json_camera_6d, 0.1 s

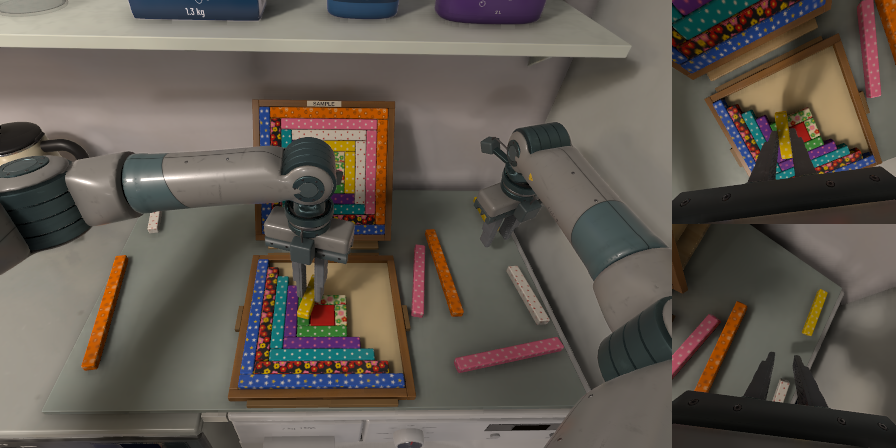R 329 25 805, 10 53 84, 93 -35 11, 33. L -45 118 691, -4 72 69, 96 21 -16, 21. Base. Camera 1492, 2 -72 -70
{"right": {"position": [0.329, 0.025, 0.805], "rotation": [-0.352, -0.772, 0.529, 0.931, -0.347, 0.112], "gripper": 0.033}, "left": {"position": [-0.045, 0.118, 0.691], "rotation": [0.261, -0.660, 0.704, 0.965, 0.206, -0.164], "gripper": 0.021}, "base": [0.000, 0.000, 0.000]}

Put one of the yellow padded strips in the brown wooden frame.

{"right": {"position": [0.356, -0.012, 0.850], "rotation": [-0.168, -0.847, 0.504, 0.976, -0.213, -0.034], "gripper": 0.033}, "left": {"position": [0.011, 0.129, 0.687], "rotation": [0.064, -0.694, 0.718, 0.998, 0.065, -0.025], "gripper": 0.010}, "base": [0.000, 0.000, 0.000]}
